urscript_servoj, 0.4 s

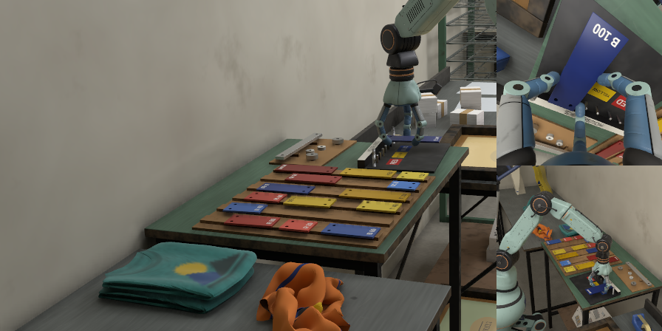R joints 33 19 97 7 54 -132, 404 -271 38, -1 -1 -100, -8 100 -1, 63, tips 0 -42 147, 33 21 146, -33 21 146. Torso joints 130. Base. Camera -177 1688 559, 45 -85 -27, -89 -45 -7
servoj([0.5835, 0.3328, 1.6990, 0.1230, 0.9369, -2.2953])
rq_move(141)
set_thumb([0.000, -0.042, 0.147])
set_index([0.033, 0.021, 0.146])
set_middle([-0.033, 0.021, 0.146])
set_torso([0.130])
set_base([0.000, 0.000, 0.0000])

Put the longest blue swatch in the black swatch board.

servoj([0.5816, 0.3441, 1.7079, 0.1244, 0.9166, -2.2958])
rq_move(168)
set_thumb([0.000, -0.035, 0.146])
set_index([0.030, 0.017, 0.145])
set_middle([-0.030, 0.017, 0.145])
set_base([0.000, 0.000, 0.0001])
